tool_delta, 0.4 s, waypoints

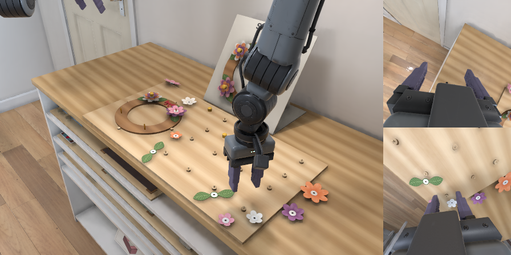R 121 538 562, 0 100 0, 96 0 27, 43. L -409 390 1436, 22 89 39, 87 0 -49, 94. Base. Camera 612, 0 57 82, 100 0 0

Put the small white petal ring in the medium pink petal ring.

R448508514500500487500 L500500500500500500500 B500500500
